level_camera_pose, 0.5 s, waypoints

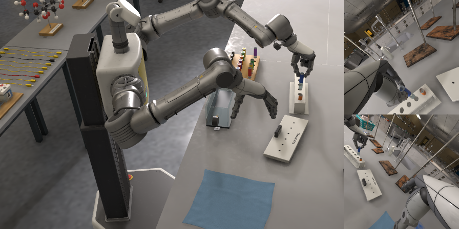R 176 881 1114, 0 100 0, 100 0 1, 104, tips 9 -10 133, 25 112 135, 7 113 135, -11 113 131. L 442 1020 1520, 0 100 0, -96 0 29, 3, tips 16 -37 134, 17 -64 135, 7 -48 68, -11 -47 60. Base. Camera 1184, -6 61 79, 100 9 0
R544720528500600500600500501104t500500500i500500500m500500500r500500500 L611755630500600500404500529003t500500500i500500500m500500500r500500500 B500500500

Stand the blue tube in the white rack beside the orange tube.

R544720529 L611760630500600500404500529000t501486496i502513495
